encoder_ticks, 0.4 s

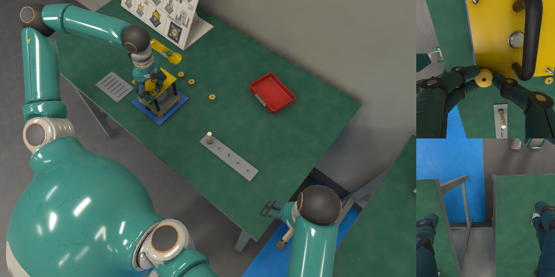R joints 115 127 -55 119 122 -108 -62, 322 -427 203, 1 1 -100, 0 100 1, 126, tips 0 -75 146, 12 74 147, -12 74 147. L joints 150 78 -93 119 -61 88 61, 420 165 152, -1 -1 -100, 99 -16 0, 16, tips 0 17 145, 12 -16 146, -12 -17 146. Torso joints 323. Base. Camera 97 -376 968, 33 31 -89, 65 -76 -2
3356,3493,1425,3406,3438,820,1348,126,0,-75,146,12,74,147,-12,74,147,3752,2930,989,3406,1359,3050,2744,16,0,17,145,12,-16,146,-12,-17,146,323,0,0,2048

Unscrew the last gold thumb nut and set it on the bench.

3357,3492,1427,3404,3439,817,1348,126,0,-75,146,12,74,147,-12,74,147,3723,2925,1031,3403,1356,3071,2276,20,0,18,145,12,-17,146,-12,-18,146,321,0,0,2048
